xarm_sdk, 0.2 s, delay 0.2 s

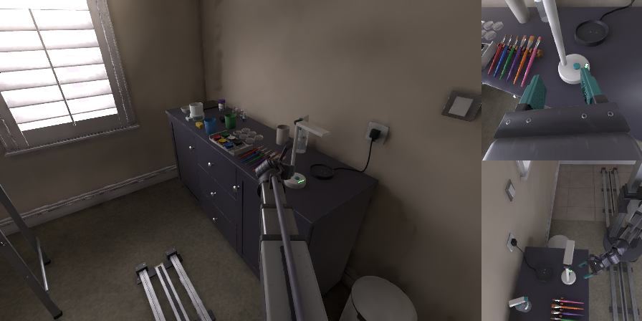R 585 -477 115, 37 -82 -44, -91 -41 0, 60. Camera 29 119 629, 71 -49 -51, -57 -82 0
arm.set_servo_cartesian([584.5, -476.5, 114.6, -179.6, -64.1, -66.1])
arm.set_gripper_position(543)

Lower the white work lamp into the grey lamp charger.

arm.set_servo_cartesian([599.4, -511.2, 114.6, -179.6, -64.1, -66.0])
